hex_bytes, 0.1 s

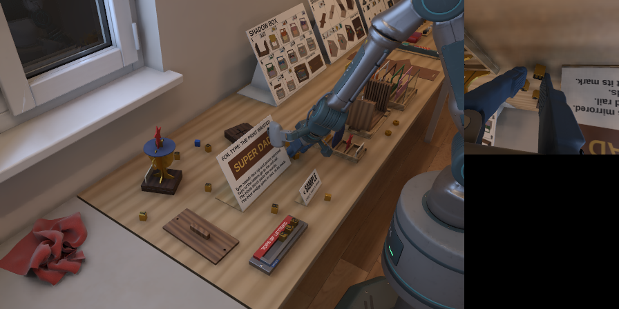R 183 760 1027, -27 84 48, -87 0 -50, 28. Base. Camera 785, -1 60 80, 100 1 0

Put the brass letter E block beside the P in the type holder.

800800800800800800B19800800800
